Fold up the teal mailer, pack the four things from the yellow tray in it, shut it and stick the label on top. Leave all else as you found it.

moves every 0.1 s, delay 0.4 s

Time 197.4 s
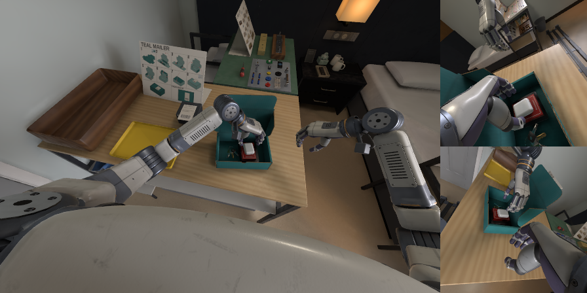C557 R587620330497600498420499560032t515523624i521571625m504570626r488571622l472573609e624603246 L531635340506600494402505483058t515490624i521417625m504417625r487416622l473414609e436616301 E511557

R478453513497516505500t500499500i500501500m500501500r500501500 L454495506488486490500l500499500
R464468522497517505500 L453496507488486490500
R455481529496517505500i500501500m500501500r500501500l500501500 L452497507488486490500e469501470
R451490532496517505500 L452497506488486490500
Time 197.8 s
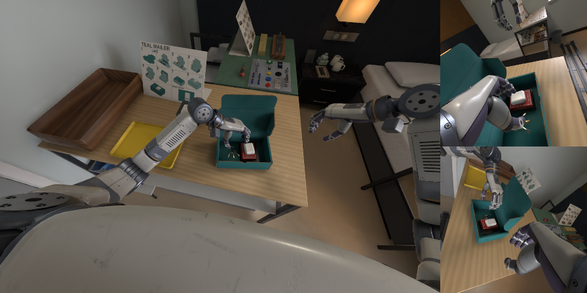C557 R587597329490599495435497576034t515522624i521571625m504572626r488572622l472574609e627596252 L516631337522596482408514463058t515490624i521417625m504416625r487416622l473414609e421619291 E511557

R451492533497516505500t501499500i500501500m500501500r500501500l500501500e469502543 L453497506488485490500t500501500i500499500m500499500
R451493532498516505500l500501500 L453497505488485490500
R449493532498517505500t500498500i500501500m500501500r500501500l500501500 L453497506488485490500r500499500l500499500
R450493532497517505500t500499500i500501500l500501500 L455496513488486490500
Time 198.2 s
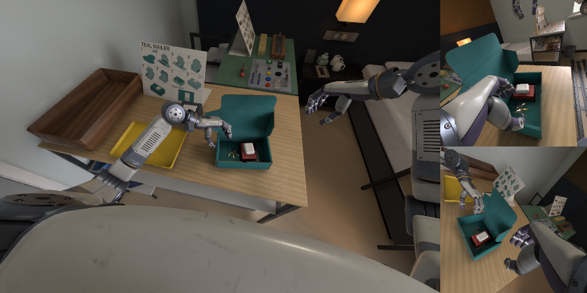C557 R571585338482598493455498590036t514521624i521573625m504573626r487573622l472575609e621594267 L497629339541587472421519442059t515490624i521416625m504416625r487415622l473413609e409619279 E511557

R450492532497517505500t500499500i500501500m500501500r500501500l500501500 L461495521488486490500
R451493532497516504500t500499500i500501500l500501500 L474495532488486490500
R450494532498516504500i500501500m500501500r500501500l500501500 L488495538488486490500
R449498529498514504500l500501500 L498494542488485489500
